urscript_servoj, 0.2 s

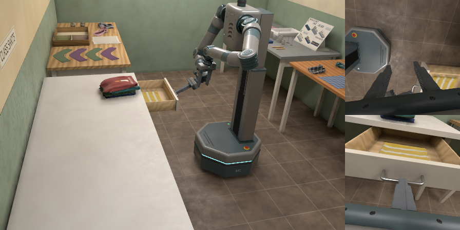R joints 19 23 -87 104 -42 -80 94, 481 -45 708, 88 1 -48, 1 -100 0, 0. L joints 65 67 -88 140 68 -74 0, 385 265 907, 5 -17 -98, 96 27 0, 61. Torso joints 775. Base. Camera 1102 2227 1805, -22 -85 -49, -97 23 4
servoj([0.3386, 0.3992, -1.5136, 1.8102, -0.7245, -1.4014, 1.6345]) # right
rq_move(255) # right
servoj([1.1381, 1.1663, -1.5331, 2.4427, 1.1841, -1.2951, -0.0048]) # left
rq_move(134) # left
set_torso([0.775])
set_base([0.000, 0.000, 0.0000])

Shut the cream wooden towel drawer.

servoj([0.3884, 0.3862, -1.4860, 1.7513, -0.6774, -1.3479, 1.6364]) # right
servoj([1.1377, 1.1661, -1.5333, 2.4408, 1.1844, -1.2941, -0.0062]) # left
set_base([0.000, 0.000, -0.0001])
